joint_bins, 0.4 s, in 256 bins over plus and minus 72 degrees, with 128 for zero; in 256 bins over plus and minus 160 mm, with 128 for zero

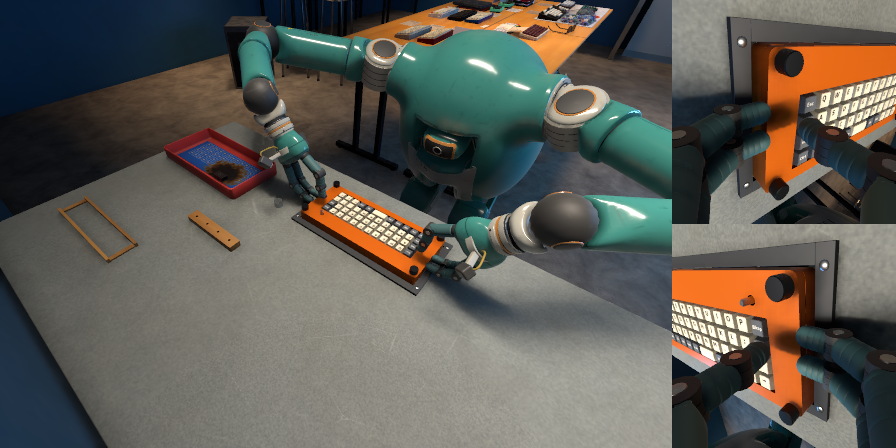R joints 103 89 -69 116 124 -57 133, 468 -147 43, -2 61 -79, -2 -79 -61, 18, tips 0 -19 146, 12 16 146, -12 16 146. L joints 89 85 -51 116 -61 62 -43, 468 141 43, -3 -63 -78, 2 -78 63, 19, tips 0 19 145, 12 -17 146, -12 -17 146. Torso joints 317. Base. Camera 889 248 501, -56 -45 -69, -63 77 1

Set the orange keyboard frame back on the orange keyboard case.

126 130 129 128 130 127 124 0 128 127 128 128 129 129 128 130 129 125 130 129 127 130 128 124 7 128 128 128 128 127 129 128 127 129 128 128 128 128
